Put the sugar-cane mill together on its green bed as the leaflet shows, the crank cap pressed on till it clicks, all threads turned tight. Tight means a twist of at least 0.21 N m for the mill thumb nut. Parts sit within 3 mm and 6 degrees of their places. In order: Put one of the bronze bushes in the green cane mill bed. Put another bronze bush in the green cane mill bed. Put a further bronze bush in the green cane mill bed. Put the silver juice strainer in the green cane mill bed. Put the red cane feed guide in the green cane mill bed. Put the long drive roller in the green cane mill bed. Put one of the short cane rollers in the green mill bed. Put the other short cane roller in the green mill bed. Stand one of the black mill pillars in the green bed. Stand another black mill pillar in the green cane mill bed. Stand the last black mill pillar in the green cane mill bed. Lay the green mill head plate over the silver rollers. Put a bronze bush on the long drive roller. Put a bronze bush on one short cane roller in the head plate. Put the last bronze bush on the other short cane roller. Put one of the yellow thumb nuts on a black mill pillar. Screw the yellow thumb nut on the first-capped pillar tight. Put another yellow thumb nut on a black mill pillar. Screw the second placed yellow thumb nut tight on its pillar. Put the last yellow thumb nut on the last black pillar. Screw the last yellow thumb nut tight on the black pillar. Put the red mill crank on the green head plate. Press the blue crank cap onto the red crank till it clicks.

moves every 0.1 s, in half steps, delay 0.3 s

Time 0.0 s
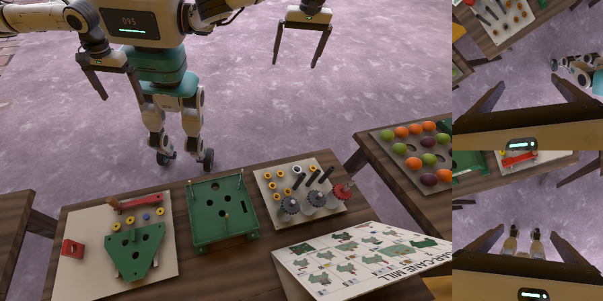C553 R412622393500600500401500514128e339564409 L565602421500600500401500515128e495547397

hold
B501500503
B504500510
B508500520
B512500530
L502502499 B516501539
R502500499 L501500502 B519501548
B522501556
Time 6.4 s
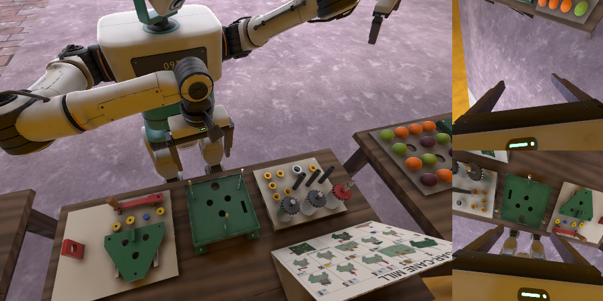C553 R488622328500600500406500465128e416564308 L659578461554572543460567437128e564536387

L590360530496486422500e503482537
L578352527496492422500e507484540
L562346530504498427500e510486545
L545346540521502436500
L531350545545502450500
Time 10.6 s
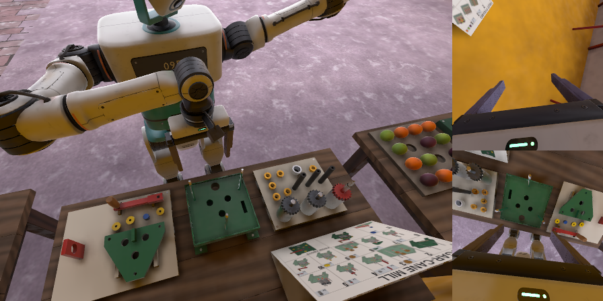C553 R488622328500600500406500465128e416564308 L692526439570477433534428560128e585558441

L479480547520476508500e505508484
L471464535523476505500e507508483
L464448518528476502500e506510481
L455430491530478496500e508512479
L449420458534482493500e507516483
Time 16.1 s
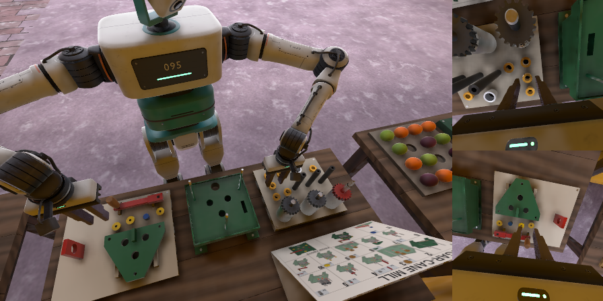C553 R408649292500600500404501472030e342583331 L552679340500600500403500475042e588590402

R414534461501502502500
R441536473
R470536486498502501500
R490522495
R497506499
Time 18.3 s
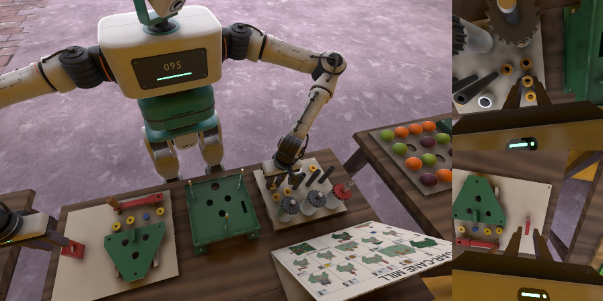C553 R382663280500600500403500475030e336585339 L552686340500600500403500474029e588593401

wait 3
L500480500
L500456500e504476507
L500428500
L500408500
L500396500
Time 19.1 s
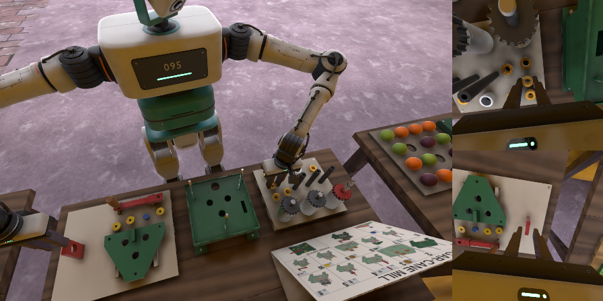C553 R382663280500600500403500475030e336585339 L552680340500600500403500475028e588590402

R500500500 L497394499
L494394496
L487398492502500499500e493458483
Re499496498 L464414478503500495500
L442432462502498493500
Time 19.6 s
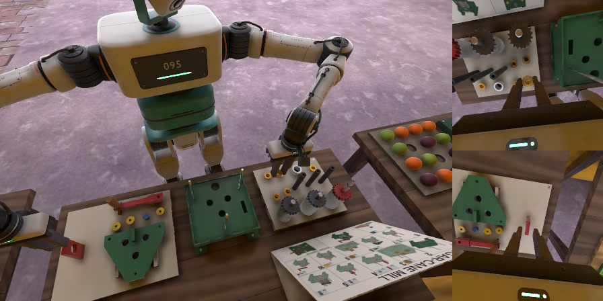C553 R382663280500600500403500475030e336585339 L552651339500600500403500475028e589581405

L425460451502500493500
L418484447502500493500
L413496444501500491500
L412500442501500491500
L412502442501500491500
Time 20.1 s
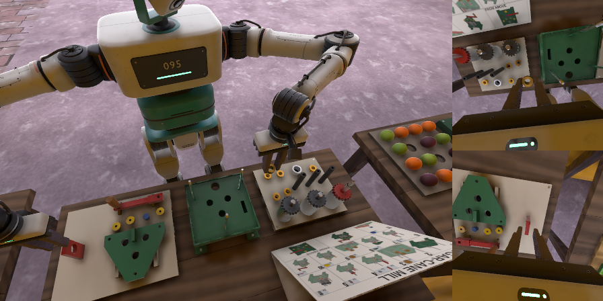C553 R382663280500600500403500475030e336584339 L536639329506600502404506475028e580572385

L413502444501500491500
L413506444499500492500e410492428
L415516445500500494500
L433546456500500494500
L455576470499502496500
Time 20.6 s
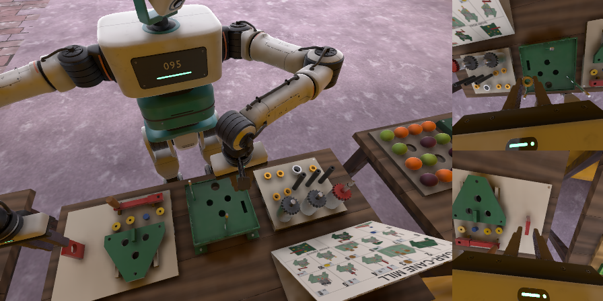C553 R382663280500600500403500475030e336585339 L509640312516599505405516475028e558570361

L478594484
L496598495
L502578499500500500500e497534499
L503550501
L500526500
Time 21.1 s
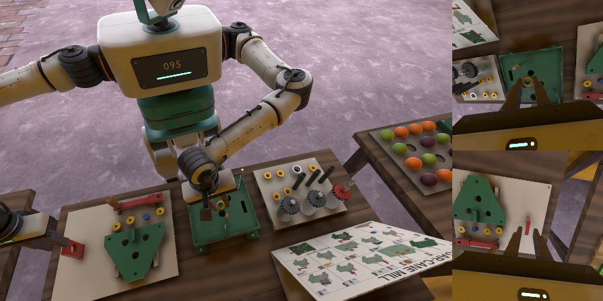C553 R382663280500600500403500475030e336585339 L501659307518598505405519475028e544581352

L500512500
L500504500
hold
hold
hold
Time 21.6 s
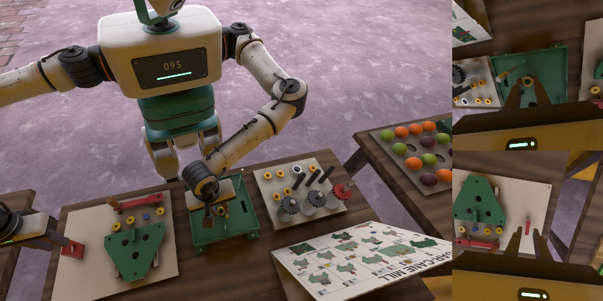C553 R382663280500600500403500475030e336585339 L501667307518598505405519475028e543584352

L503514503498500501500
L504526507
L504522505
L501510502
L498506501
L497504499
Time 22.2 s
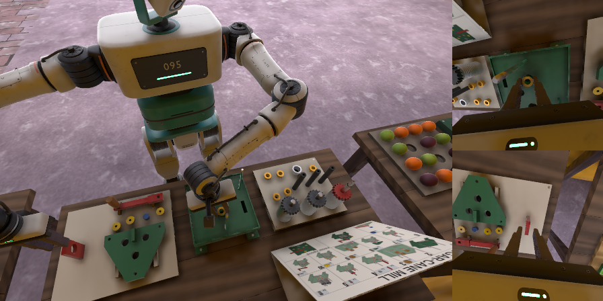C553 R382663280500600500403500475030e336585339 L502670308518598504405519475028e544586352

L496502499
L496502499499500504500
L498502501496500514500
L500502500494500521500
L502502499495500523500
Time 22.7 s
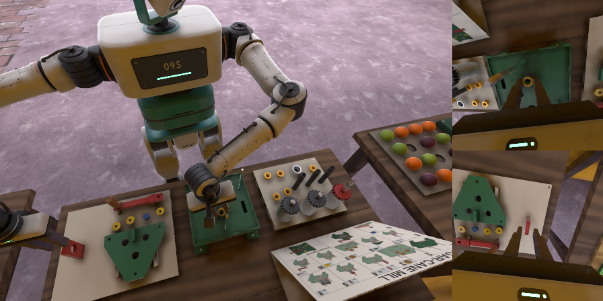C553 R382663280500600500403500475030e336585339 L501671308518598504405519475028e544587352

L503502501495500518500
L503502501497500511500
hold
hold
hold
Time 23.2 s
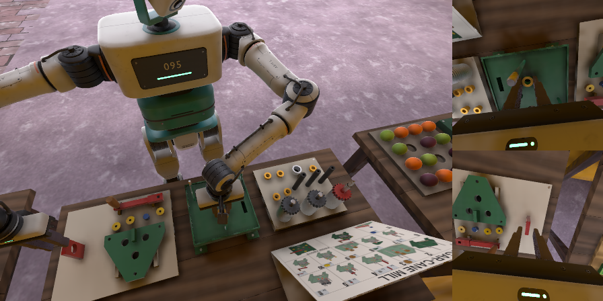C553 R382663280500600500403500475030e336585339 L501672308501600500403501475028e555589358

L500504500
L502510499500500500511
hold
L500504500
hold
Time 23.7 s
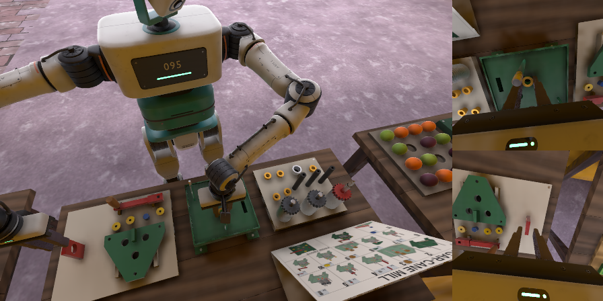C553 R382663280500600500403500475030e336585339 L501673308500600500403500475028e555590358

hold
hold
L500496500
L500480500
L500458500
L500430500e507456502
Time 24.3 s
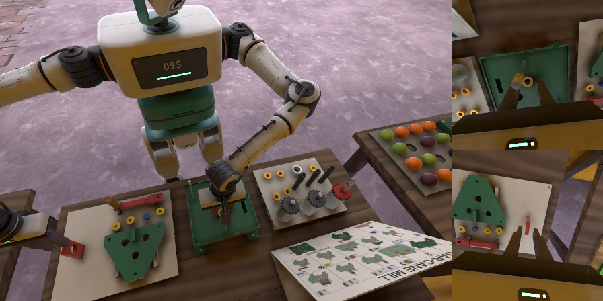C553 R382663280500600500403500475030e336585339 L501674308500600500403500475039e555590358

L500408500
L501396502
L504396505
L518402517
L536414533e536454533
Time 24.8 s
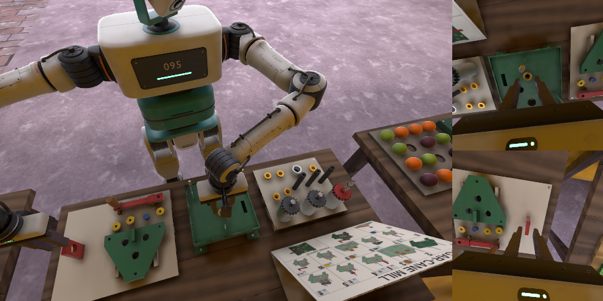C553 R382663280500600500403500475030e336585339 L502653308500600499403500475039e557579359

L556440549e553466548
L569464564502500499503e566484563
L577486570e570496572
L578496572
L578500572
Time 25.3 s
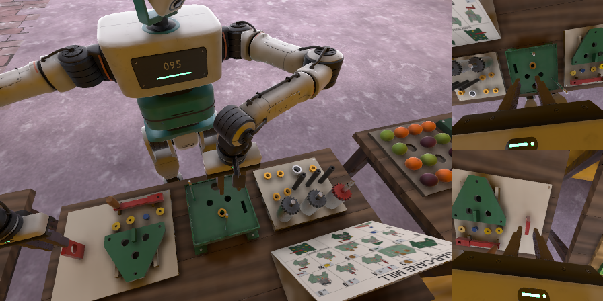C553 R382663280500600500403500475030e336585339 L511634316500600499403500475039e568570370

L580500571
L580502573
L578508572
L572530565
L563554557
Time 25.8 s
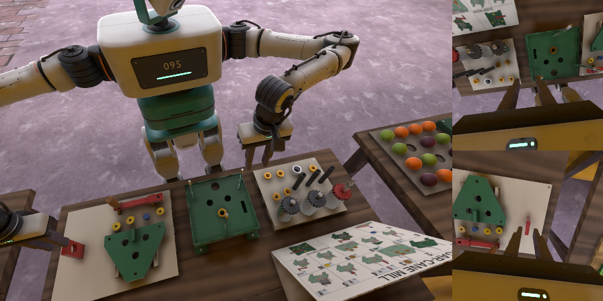C553 R382663280501600500403500475030e336585339 L534633338500600499403500475042e585572394

L545578540e516526562
L524594522
L509602508
L503606501
L502604499
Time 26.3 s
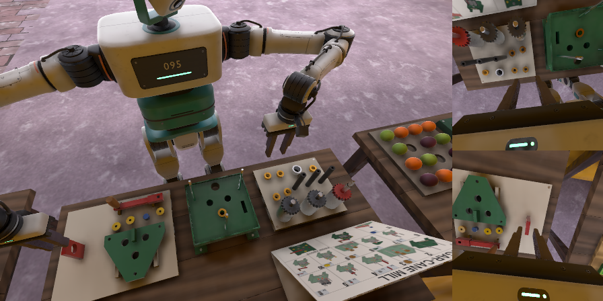C553 R382663280500600500403500475030e336584339 L548649351500600500403500475042e591580413

L500598500
L500578500e496522489
L500552500e497514490
L500526500e499508498
Le501502502
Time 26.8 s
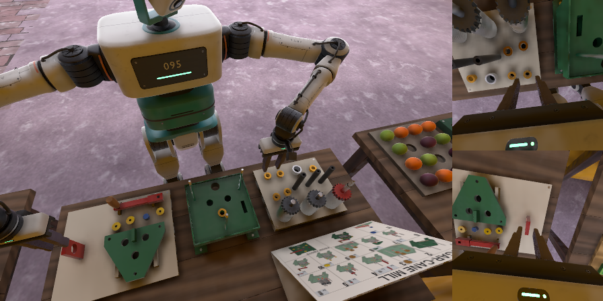C553 R382663280500600500403500475030e336584339 L549674351500600501403500475042e590588410

hold
hold
L500512500
L500526500
L500534500
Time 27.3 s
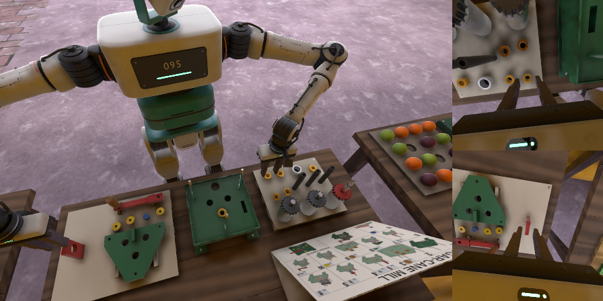C553 R382663280500600500403500475030e336585339 L549679351500600500403500475042e590589410

L500530500
L500518500
hold
hold
L500498500500500500460
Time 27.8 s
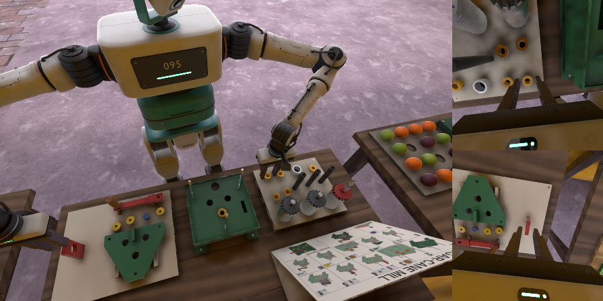C553 R382663280500600500403500475030e336584339 L549686351500600500403500475042e589592408

L500498500500500500460
L499500498498500501460
hold
L500500500
L500500500500500500471
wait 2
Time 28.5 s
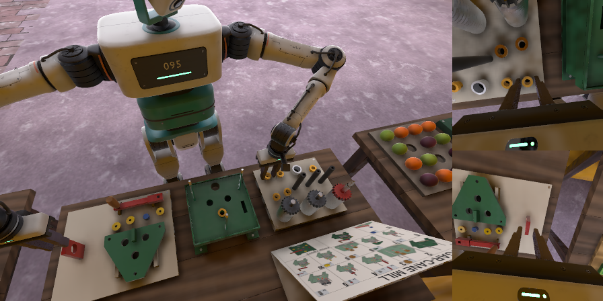C553 R382663280500600500403500475030e336585339 L549686351500600499403500475028e590592409

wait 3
L500480500
L500456500
L500428500502494499500
L501408502503490501500
L501396502501490502500e505460515
L500394500500490500500
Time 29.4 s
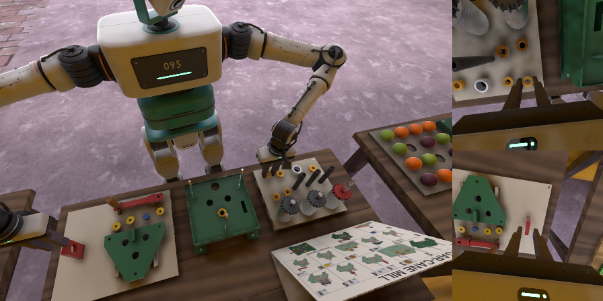C553 R382663280500600500403500475030e336585339 L549677351500600499404500473028e590589411

L498394501502490499500
L497396499502490499500
L487398494502488499500
L472404484504488499500
L450424470505488496500e480458426
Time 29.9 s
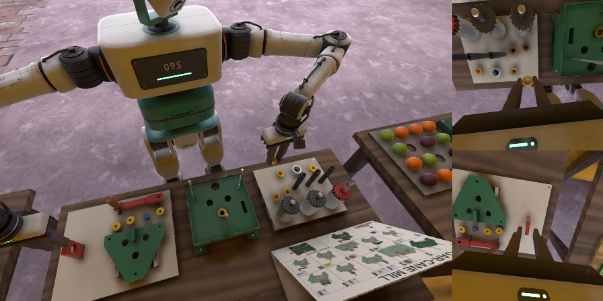C553 R382663280500600500403500475030e336585339 L549651351500600499406500465028e591580414

L430450458504488494500e469460403
L416474449504488494500e457466392
L409490447504488494500e446474391
L409496447504490494500e437480396
L409496447504490494500e429484403
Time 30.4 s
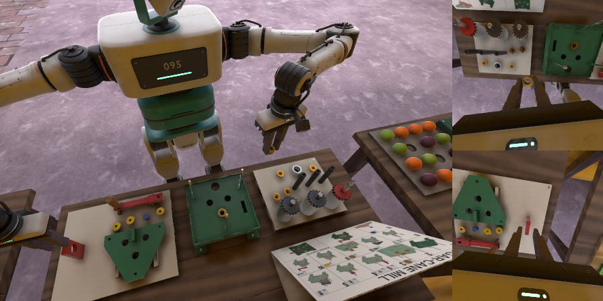C553 R382663280500600500403500475030e336585339 L536631344504600503411505454028e584570393

L409496447503490495500e421484412
L410498449503490495500e415488420
L410502449503490495500e409492426
L412512449503490495500e405500434
L422538454503488495500e413518444
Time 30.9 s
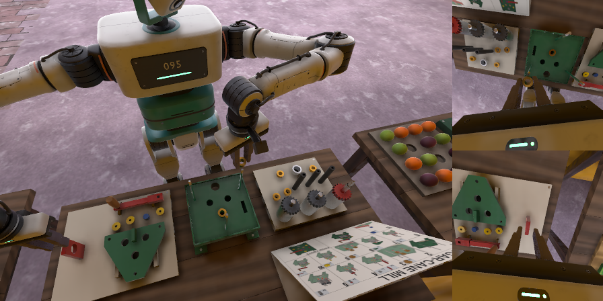C553 R382663280500600500403500475030e336585339 L511630330509599509417512446028e563565366

L438564463501488496500e430530458
L463588476499488496500
L484600488497488499500
L496606495496490499500
L501600497496492499500
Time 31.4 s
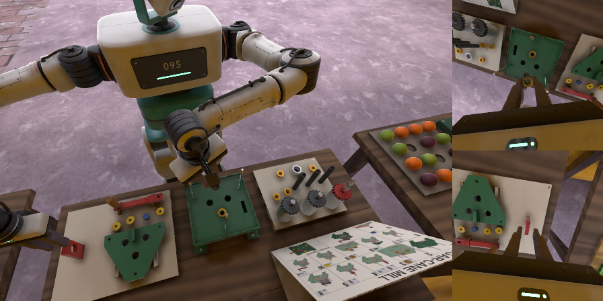C553 R382663280500600500403500475030e336584339 L491639318514598514424519438028e541570352

L502576499498494501500e499536498
L500550500e497518499
L500526500e499514498
L500510500e499510498
L502504499
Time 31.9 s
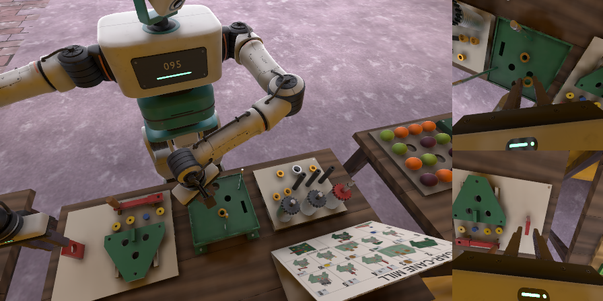C553 R382663280500600500403500475030e336585339 L490664317513598513430519431028e540582351

hold
hold
hold
L505512503499498498500
L507524502
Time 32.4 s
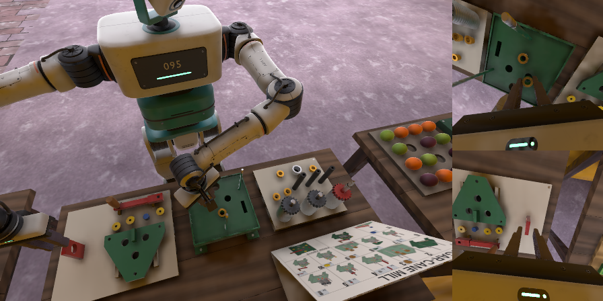C553 R382663280500600500403500475030e336585339 L490667317513598513430518431028e540583351

L505522503499500498500
L502512499
L497506499
L497504497
L497502497498500501500
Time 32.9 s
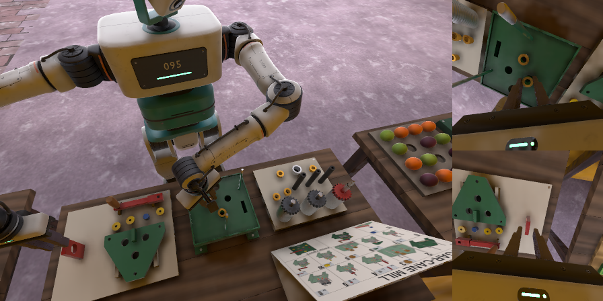C553 R382663280500600500403500475030e336585339 L491671317514598513430519431028e540585351

L497502499497500503500
L500502500490500509500
L503504501486500515500
L501502504485500518500
L501502504488500514500
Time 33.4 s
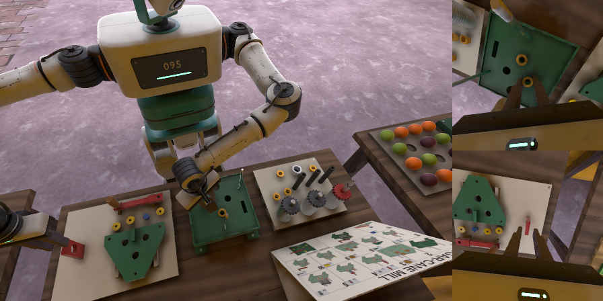C553 R382663280500600500403500475030e336585339 L490672317511599509430514430028e542586352

L501500502492500509500e525494513
L500500500
hold
hold
L500506500
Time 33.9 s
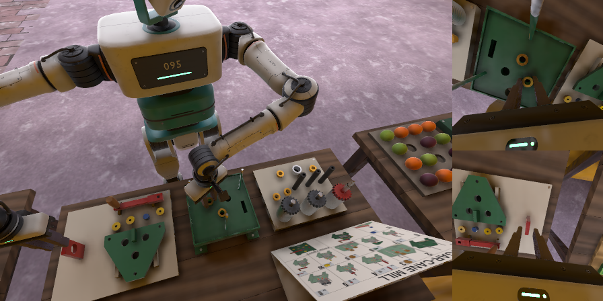C553 R382663280500600500403500475030e336585339 L490672317501600499429500430028e552585356

L500510500500500500512
L500508500
hold
hold
hold
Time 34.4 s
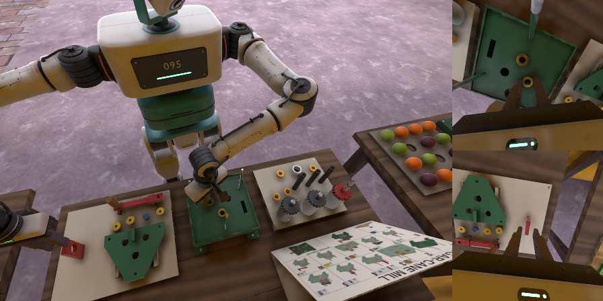C553 R382663280500600500403500475030e336585339 L490674317501600499429500429028e551586356

hold
L500496500
L500480500
L500458500500502500500
L500428500500506500500
L500404500500508500500
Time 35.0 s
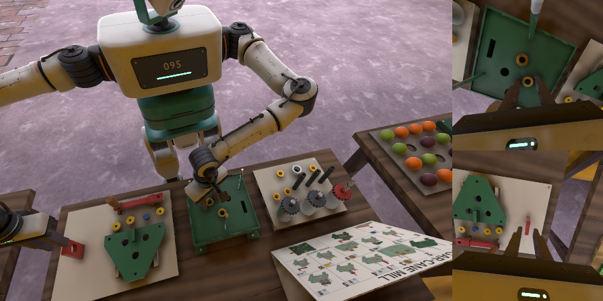C553 R382663280500600500403500475030e336585339 L490671317501600499429500430040e552585356

L503394501500510500500e504440507
L509394503502512499500
L528400514502512499500
L548414526502512499500
L573444537502512499500
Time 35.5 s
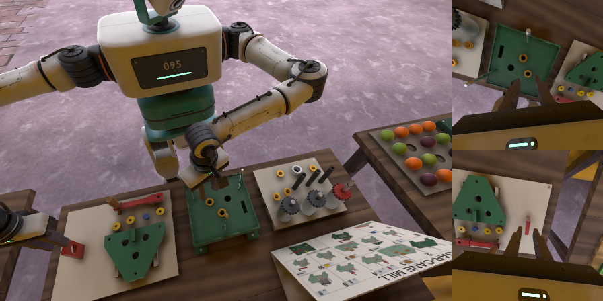C553 R382663280500600500403500475030e336585339 L491647317501600499424500436040e554572358

L588470545502512499500
L596488549502512499500e574498573
L598496548502510499500e569502578
L598500550502510499500e565508584
L598500550502510499500
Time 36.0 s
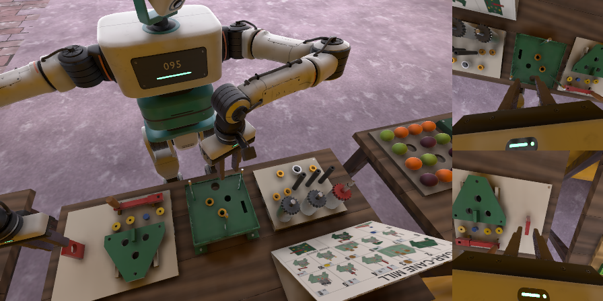C553 R382663280500600500403500475030e336585339 L511633328501600499417500445040e571567373

L598500550502510499500
L598500548502510499500
L598500548502510499500
L596504551502510499500
L591522548501510497500
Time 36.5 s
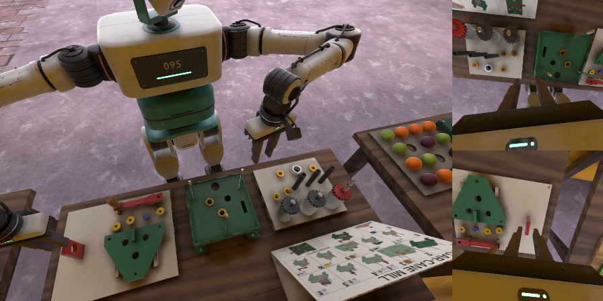C553 R382663280500600500403500475030e336584339 L538633341500600500412500453040e586571399

L583544542501512497500
L558572530502514499500
L535594516500512500500e502524533
L515606508499510498500e502522512
L505608503499510498500e501524496
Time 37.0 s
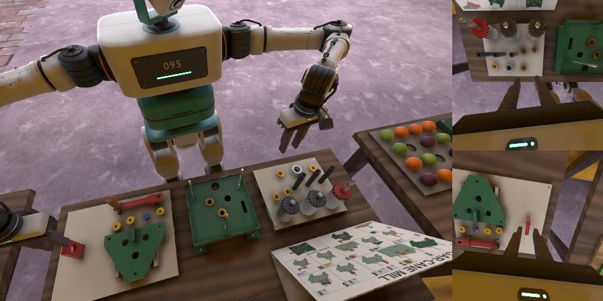C553 R382663280500600500403500475030e336584339 L561645354500600500407500464040e591579421

L500608500499510498500e500524487
L500602500500510500500e499522485
L500580500500508500500
L500554500
L500528500
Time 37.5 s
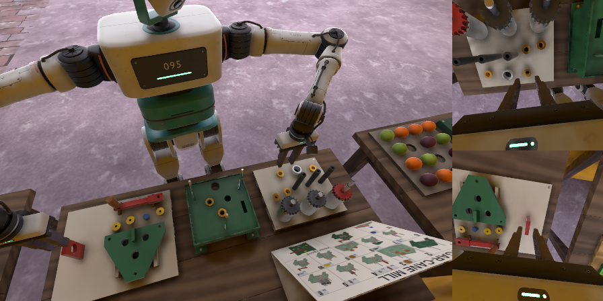C553 R382663280500600500403500475030e336585339 L562671354500600501404501473040e591585420

L500508500
hold
hold
hold
L501516497498500501500
L501532497
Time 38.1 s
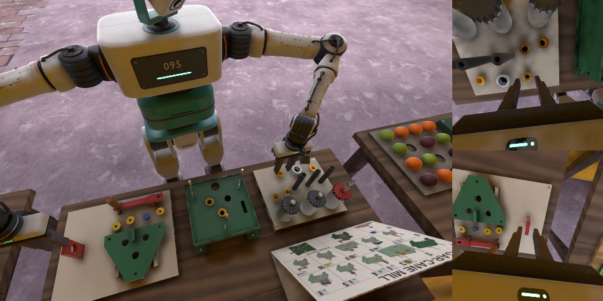C553 R382663280500600500403500475030e336585339 L562679354501600501403501474040e591587419

L502538499
L501532497
L500518500498502501500
L500506500
L501500502500500500500
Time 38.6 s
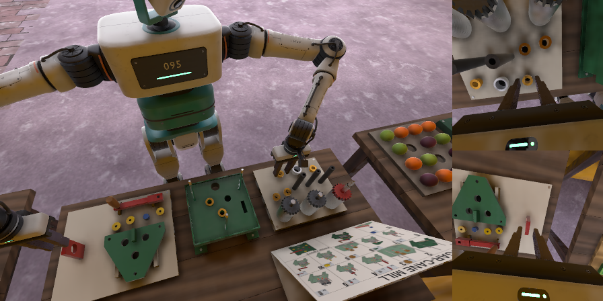C553 R382663280500600500403500475030e336585339 L563686354500600500403500474040e591589417

L500500500500500500460
L499500498500500500500
L500500500
hold
hold
hold
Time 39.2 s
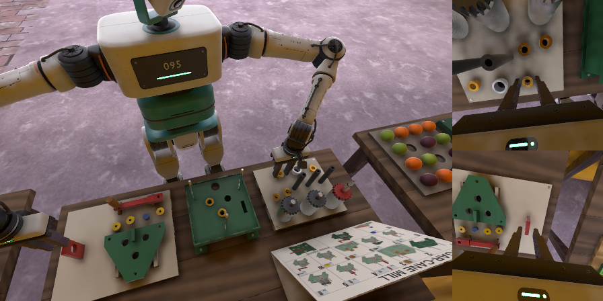C553 R382663280500600500403500475030e336585339 L563686354500600499403500475039e591590417

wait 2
L500480500
L500454500500502500500
L500424500500506500500
L500404500502510499500
L497394499502512499500
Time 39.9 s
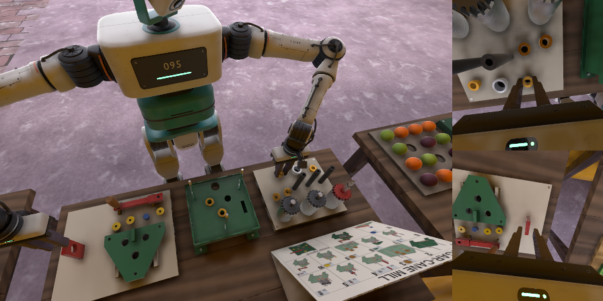C553 R382663280500600500403500475030e336585339 L563683354500600499403500475027e591588419

Re499500498 L492392496500512500500e500468506
L479396488499512498500
L462404481501512496500
L441420468501512496500
L428436458500512494500
